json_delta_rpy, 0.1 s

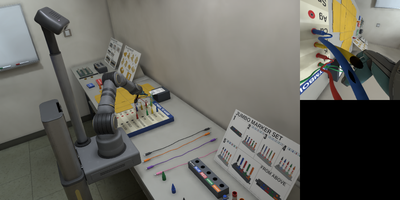R 472 516 153, 76 13 -63, -16 99 2, 13, tips 14 21 90, 14 58 91, 5 37 62. Base. Camera -110 -1135 981, 31 84 -45, 90 -41 -14

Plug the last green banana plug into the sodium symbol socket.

{"arm": {"position": {"x": 0.6, "y": 2.8, "z": -5.4}, "rotation": {"roll": 0.6, "pitch": -1.1, "yaw": 0.2}}}
